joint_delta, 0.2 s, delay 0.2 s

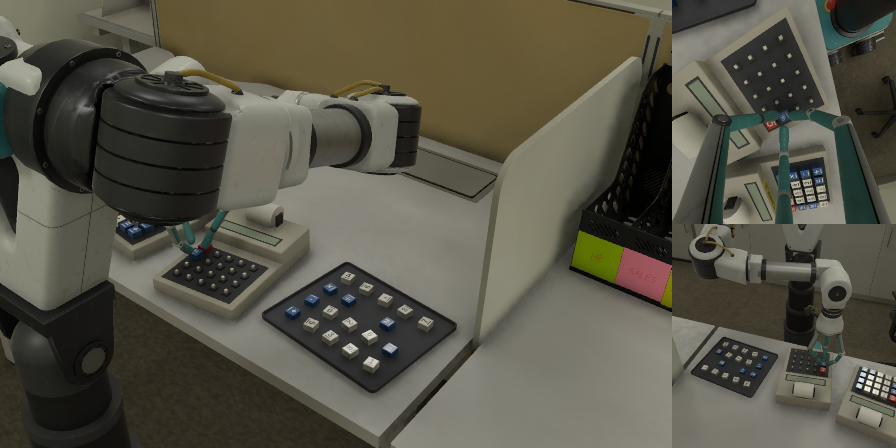R joints 73 2 -99 106 69 -87 -22, 384 183 63, 0 0 -100, -62 78 0, 18, tips 0 -16 199, 13 8 199, -13 8 199. Torso joints 377. Camera -344 -670 821, 67 50 -55, 61 -79 1

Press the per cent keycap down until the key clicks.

R495500495497494505499487t500507500i493497500m507497500
